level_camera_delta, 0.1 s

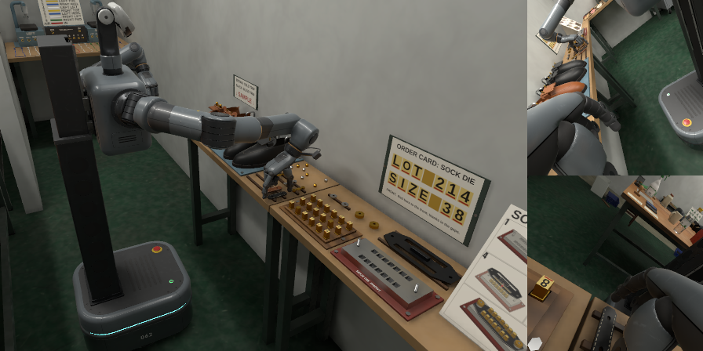R 67 698 1177, -1 100 -1, -91 -1 -40, 57, tips 17 -4 123, 28 96 125, 6 43 75, -13 40 67. L -527 609 1832, 2 100 1, -64 0 77, 45, tips 17 -4 124, 27 -88 125, 6 -44 75, -13 -40 66. Base. Camera 1485, 2 48 88, 100 -3 0

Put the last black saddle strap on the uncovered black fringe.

R500508499500500499500t500501500i500500500m500501500r500500500 L500500500500500500499t500500500i500500500m500500500r500500500 B500500500
